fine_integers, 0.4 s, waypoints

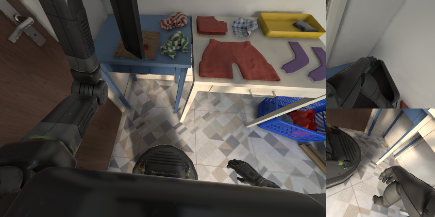R 110 -382 523, -6 -5 -100, 82 57 -8, 50, tips 15 14 124, 21 79 125, 4 79 125, -13 79 122, -27 82 110. L 638 189 1138, 79 -54 -29, -57 -82 -2, 96, tips 15 26 116, 21 -117 117, 5 -115 120, -12 -115 117, -29 -110 98. Base. Head 5 55. Camera 146 3 1227, 42 5 -91, 9 -100 -2
10954,-38224,52257,-14320,-27549,1127,5008,1466,1406,12426,2107,7904,12518,412,7924,12536,-1253,7941,12177,-2740,8162,10967,63832,18867,113818,21703,-6998,16214,9600,1547,2601,11632,2142,-11691,11702,452,-11549,12029,-1191,-11495,11743,-2855,-11035,9813,0,0,0,873,9578

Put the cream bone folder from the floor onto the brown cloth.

11109,-38099,52277,-14310,-27523,1178,5006,1468,1385,12426,2104,7911,12516,418,7894,12530,-1251,7959,12180,-2734,8180,10964,64223,19110,113568,21707,-6980,16197,9600,1166,885,12233,2104,-9574,12405,500,-10175,12238,-1108,-10217,12141,-2852,-11054,9842,7473,2647,-20,873,9573
